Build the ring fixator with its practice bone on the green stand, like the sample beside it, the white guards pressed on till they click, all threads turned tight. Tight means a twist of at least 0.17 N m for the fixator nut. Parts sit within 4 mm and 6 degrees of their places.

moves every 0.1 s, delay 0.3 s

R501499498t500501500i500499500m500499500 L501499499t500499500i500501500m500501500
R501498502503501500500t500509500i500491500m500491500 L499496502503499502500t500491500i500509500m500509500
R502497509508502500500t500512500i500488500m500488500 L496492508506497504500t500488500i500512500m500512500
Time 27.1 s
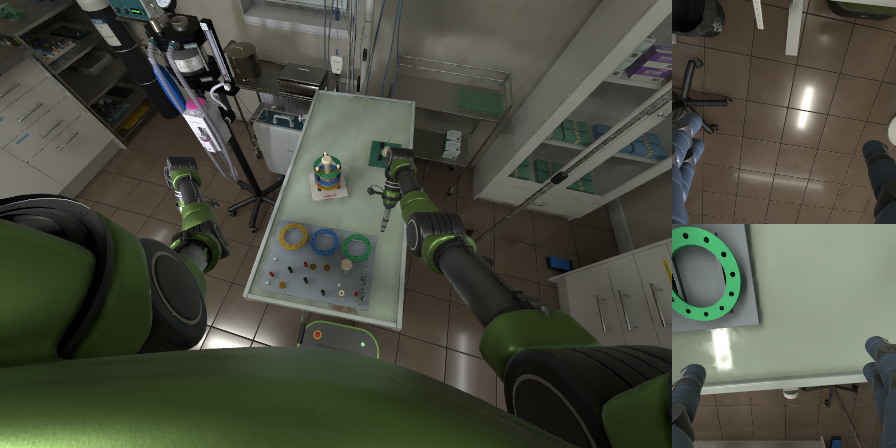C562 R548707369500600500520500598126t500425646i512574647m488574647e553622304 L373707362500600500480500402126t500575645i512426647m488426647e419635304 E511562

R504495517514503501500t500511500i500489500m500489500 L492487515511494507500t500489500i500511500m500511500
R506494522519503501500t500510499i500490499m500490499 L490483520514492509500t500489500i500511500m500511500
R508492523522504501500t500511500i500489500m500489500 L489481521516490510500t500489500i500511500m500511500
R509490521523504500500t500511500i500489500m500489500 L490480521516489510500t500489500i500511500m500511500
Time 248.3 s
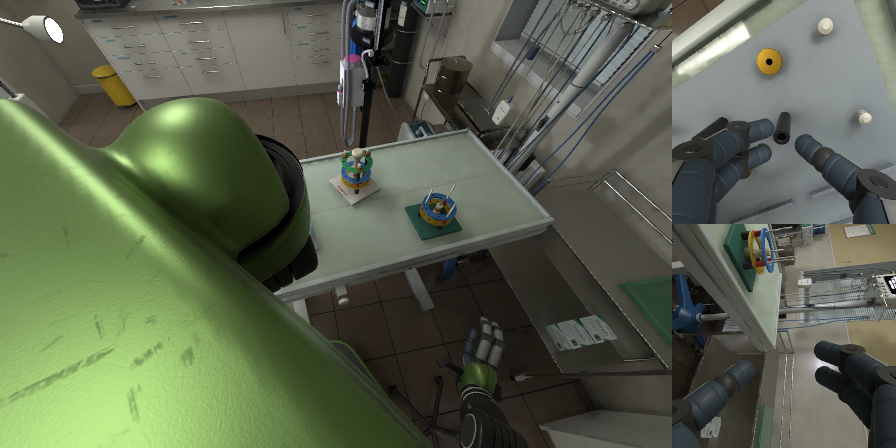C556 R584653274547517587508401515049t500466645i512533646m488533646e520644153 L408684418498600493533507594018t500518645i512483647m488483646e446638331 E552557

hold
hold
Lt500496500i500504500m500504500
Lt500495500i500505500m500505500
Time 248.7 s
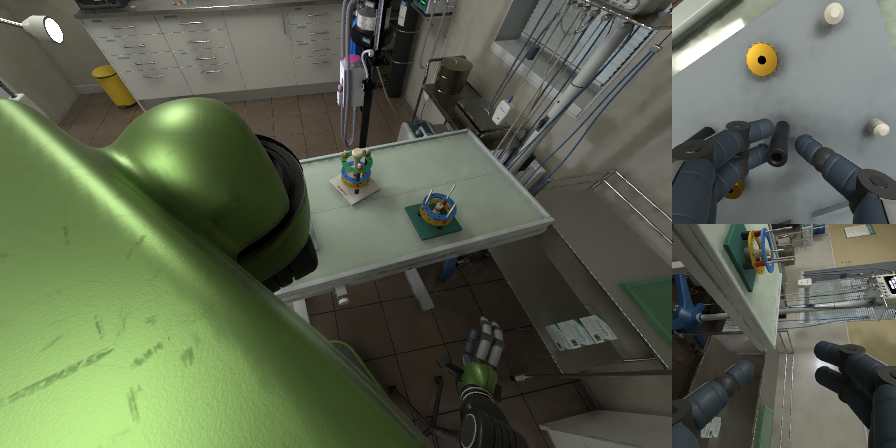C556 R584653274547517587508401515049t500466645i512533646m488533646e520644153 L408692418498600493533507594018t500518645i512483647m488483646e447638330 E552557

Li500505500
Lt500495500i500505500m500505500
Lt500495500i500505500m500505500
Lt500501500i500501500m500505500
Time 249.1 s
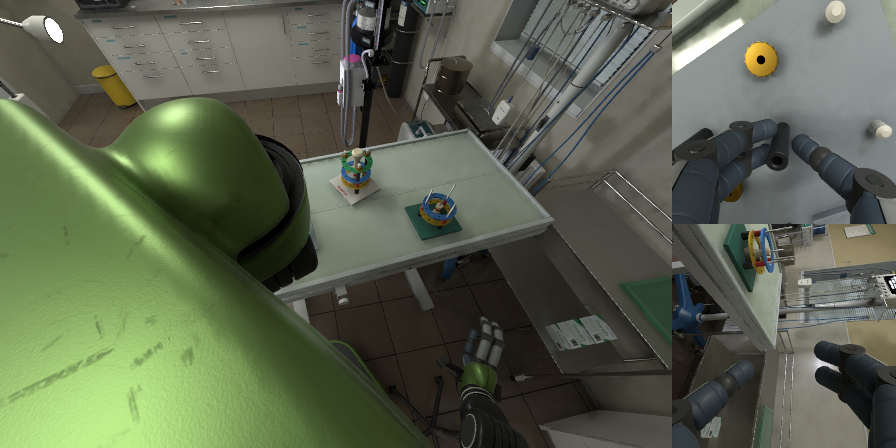C556 R584653274547517587508401515049t500466645i512533646m488533646e520644153 L408692418498600494533507594010t500514645i512487647m488487647e447638330 E552557

Lt500498499i500502499m500501499
Lt500495497i500504498m500503498
L500498499m500501499
L500488499t500495498i500503499
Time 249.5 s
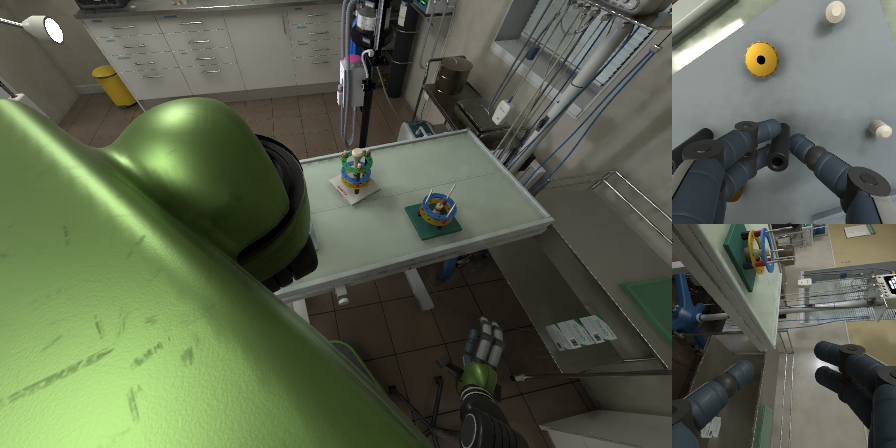C556 R584653274547517587508401515049t500466645i512533646m488533646e520644153 L408692418498600494533507594007t500513646i512489647m488490647e447638330 E552557

L500477499t500497499
L500467499m500503499
L500466499
L500475499t500496499
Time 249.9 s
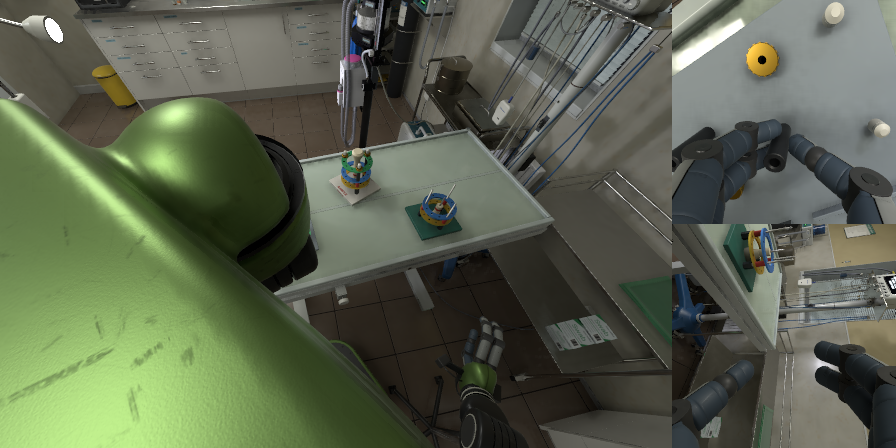C556 R584653273547517587508401515049t500466645i512533646m488533646e520644153 L408690418498600493533507594005t500511645i512489647m488489647e447638330 E552557

L500487499
hold
Li500504499
hold
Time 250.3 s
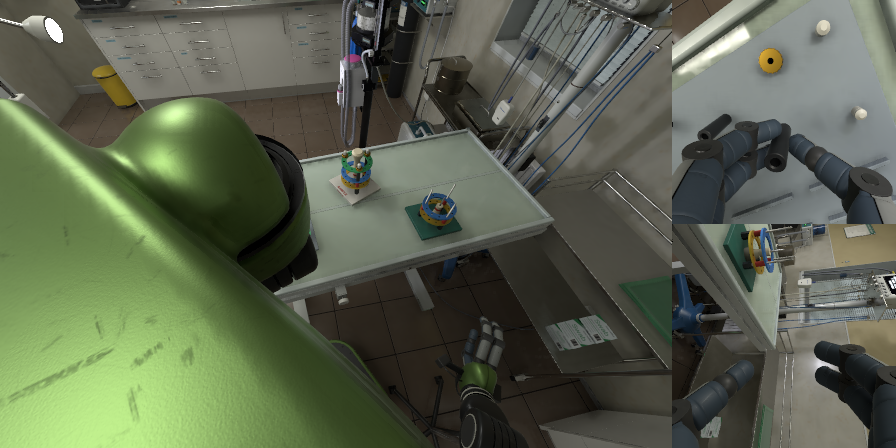C556 R584653274547517587508401515049t500466645i512533646m488533646e520644153 L408680418498600494533507594005t500511645i512489647m488490646e446637331 E552557

L502496499
L507485498500502500500i500504498
L516472497500505500500
L531464496500509500500
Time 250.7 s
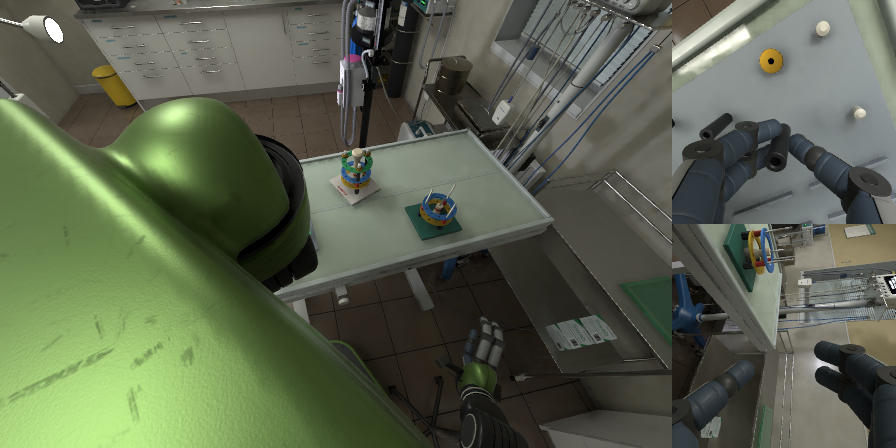C556 R584653274547517587508401515049t500466645i512533646m488533646e520644153 L408680418498600493533507594005t500511645i512489647m488490646e446637331 E552557

L546464494500511500500
L558468493500512500500t500495498m500504498
L563473492499512500500
L565477492499512500500
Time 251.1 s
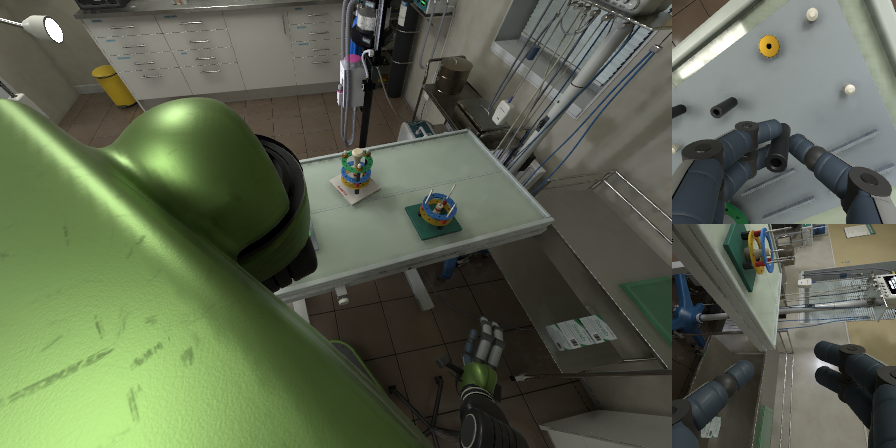C556 R584653273547517587508401515049t500466645i512533646m488533646e520644153 L417669417497600494541507591005t500511645i512490647m488490646e449638331 E552557

L566481493499512499500
L567484493499512499500
L568486492499512499500
L568487492500512500500
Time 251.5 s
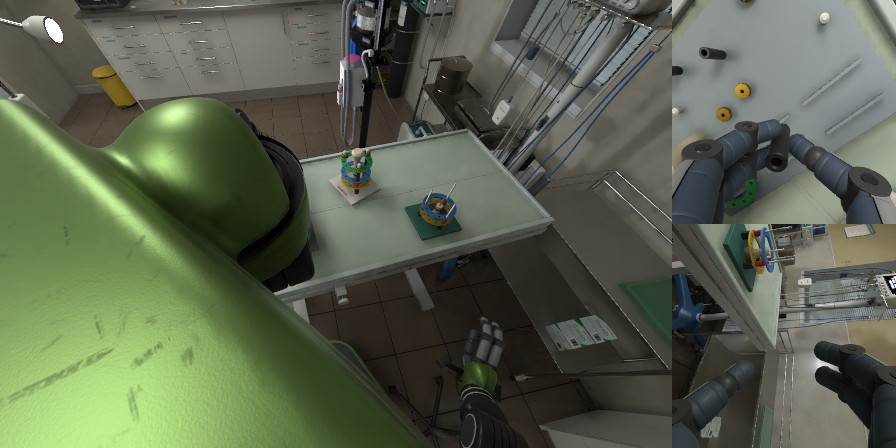C556 R584653274547517587508401515049t500466645i512533646m488533646e520644153 L440661414496600494554507584004t500511645i512489647m488490646e458642329 E552557

L568488491500512500500
L568489492500512500500
L568490492499512499500
L568491492499512499500
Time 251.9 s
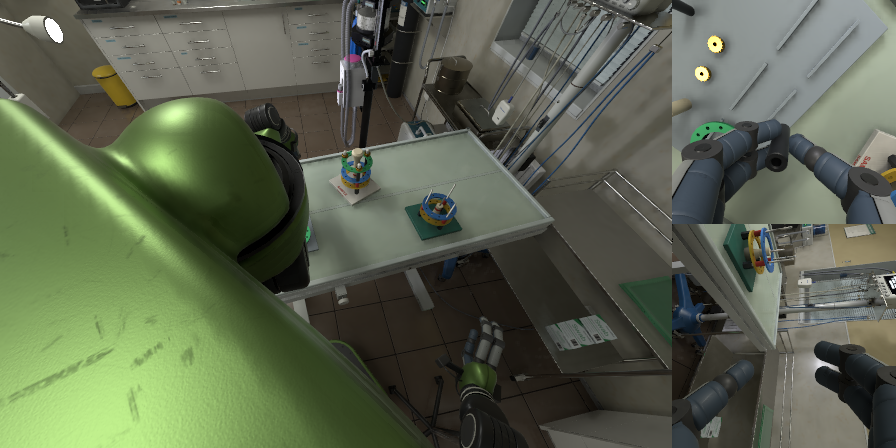C556 R584653274547517587508401515049t500466645i512533646m488533646e520644153 L464657412495600494566508575004t500511645i512489647m488490646e467644328 E552557

L568491492500512499500
L568492491500512500500
L568493491500512500500
L568493491500512500500
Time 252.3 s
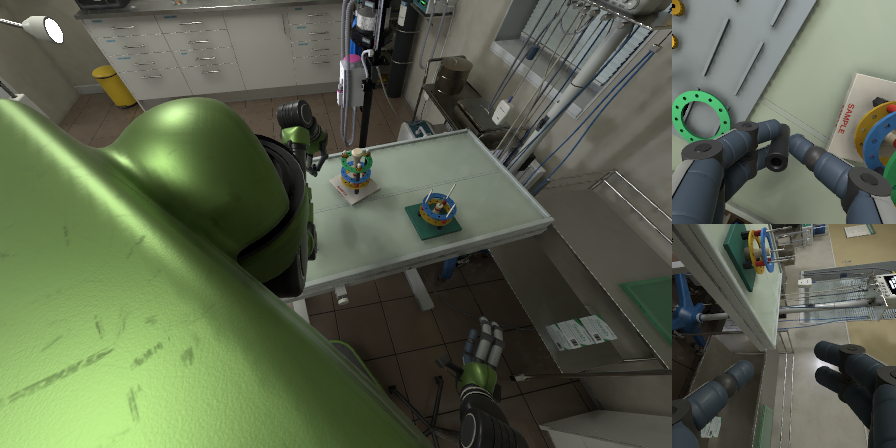C556 R584653274547517587508401515049t500466645i512533646m488533646e520644153 L488653409494600495576508564004t500511645i512489646m488490646e476644329 E552557

L568493492500512499500
L569494492500511499500
L568495492500511500500
L568495491500512500500
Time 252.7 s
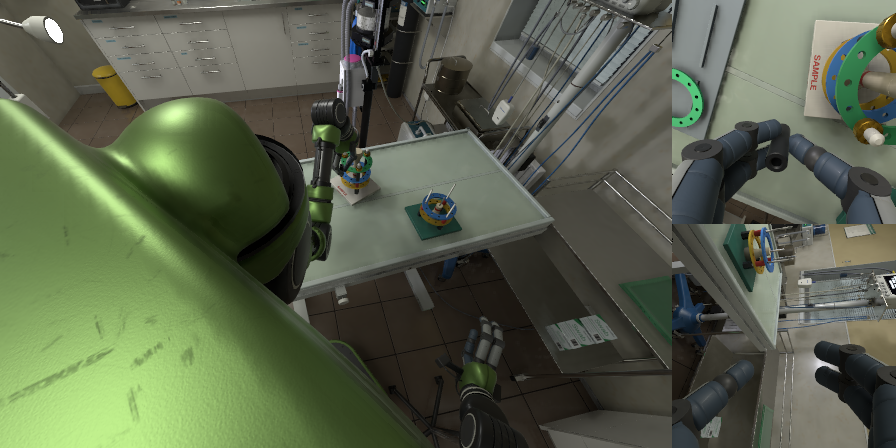C556 R584653274547517587508401515049t500466645i512533646m488533646e520644153 L512651406493600495585509552004t500511645i512489646m488490646e485642330 E552557

L568495491500512500500
L569495491500512499500
L568496491500512499500
L568496492500512499500
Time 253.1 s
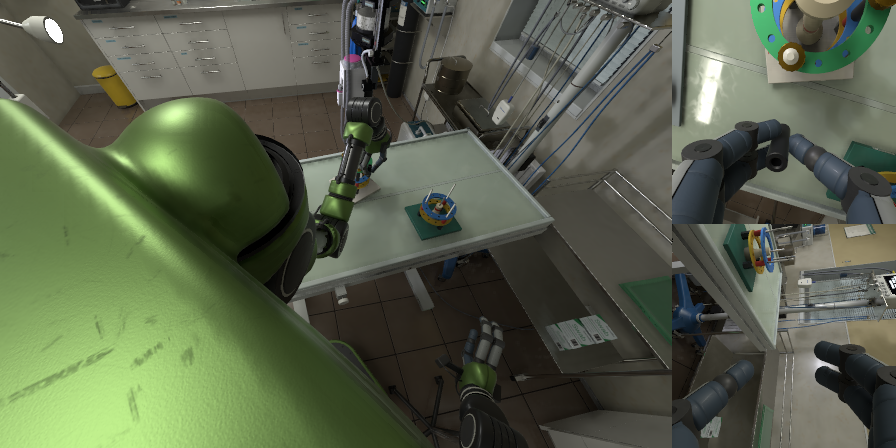C556 R584653274547517587508401515049t500466645i512533646m488533646e520644153 L536650404492600496591509539004t500511645i512489646m488490646e496639332 E552557

L568496492500512500500
L568497492500512500500
L568497491500512500500
L568497492500512499500
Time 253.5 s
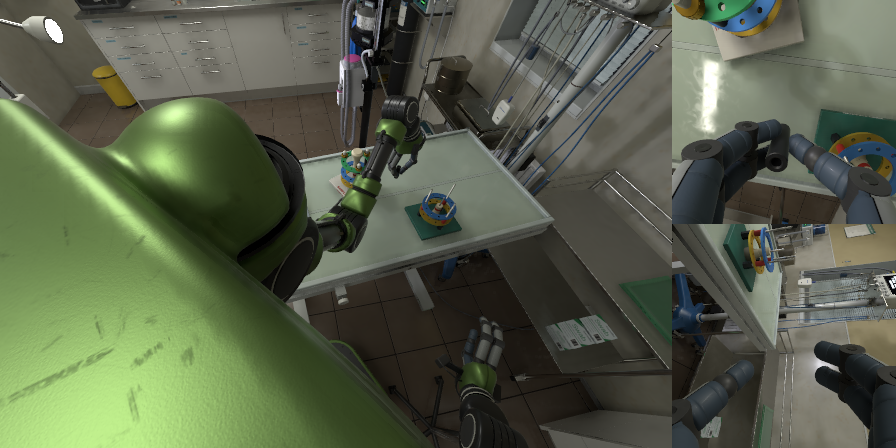C556 R584653274547517587508401515049t500466645i512533646m488533646e519644153 L560649401491600497596509526004t500511645i512489646m488490646e507633334 E552557

L568497492500512499500
L566498492500512499500i500505498m500502499
L563498492501511500500
L552498493501509500500
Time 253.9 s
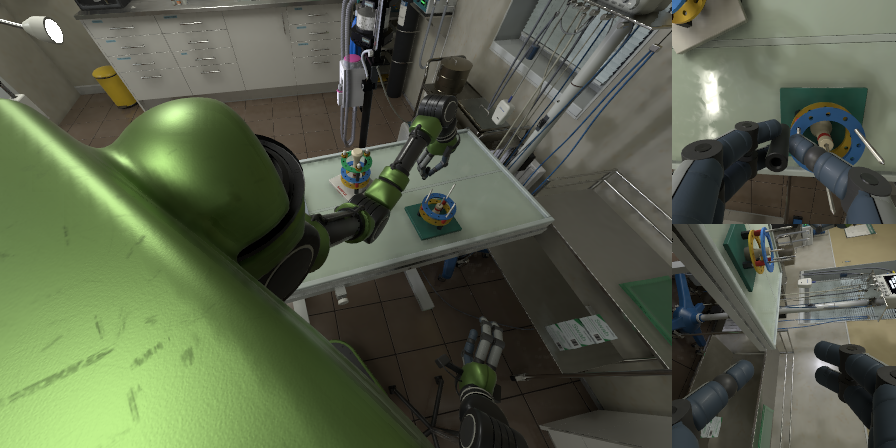C556 R583653273547517587508401515049t500466645i512533646m488533646e519644153 L584648398490599498599510511004t500511645i512489646m488490646e520623336 E552557

L539498494501507499500
L522499497
hold
hold
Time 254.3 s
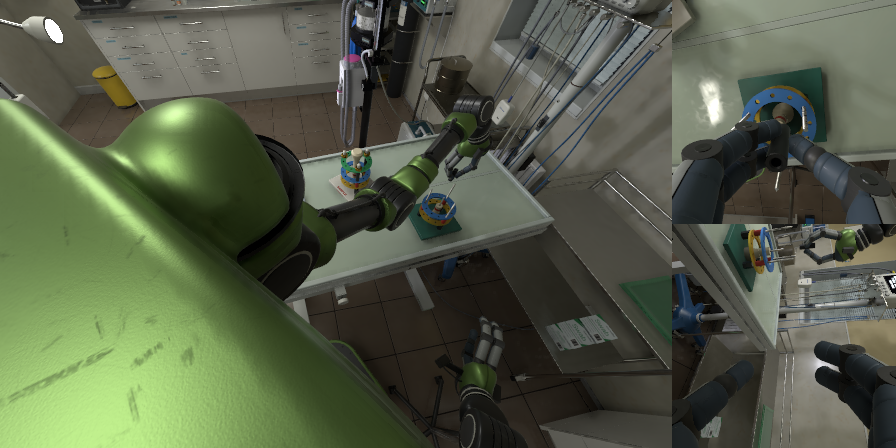C556 R583653273547517587509401515049t500466645i512533646m488533646e519644153 L602648396489599499599511500004t500511645i512490646m488490646e530613338 E552557

hold
hold
L499499499
hold
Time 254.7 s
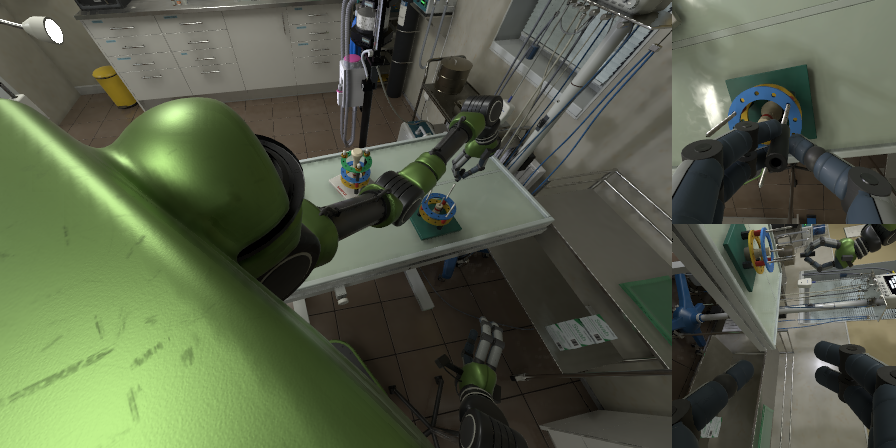C556 R583653273547517587508401515049t500466645i512533646m488533646e519644153 L606648396490600500600510498004t500511645i512490646m488490646e533609338 E552557

hold
L498499499
hold
L498499499
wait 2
L499504498500500499500
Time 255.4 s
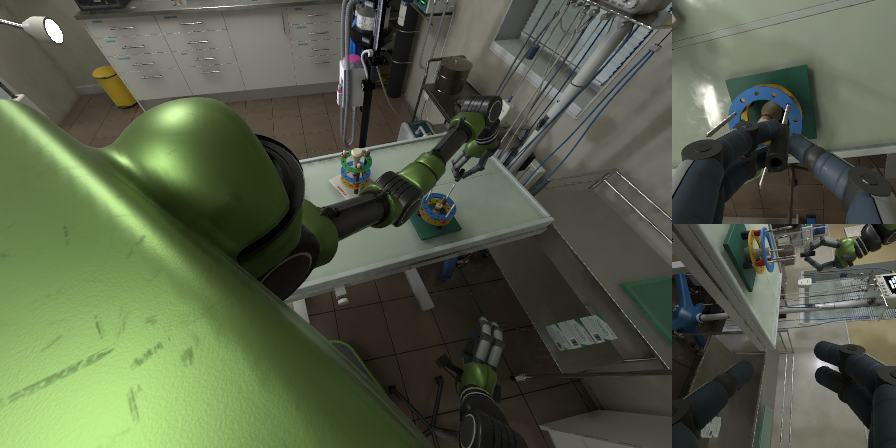C556 R583653273547517587508401515049t500466645i512533646m488533646e519644153 L606648396491600500600509498004t500511645i512490646m488490646e533610338 E552557

L498509498500501498500
L498513498
L498513499
L499518499
L499524499
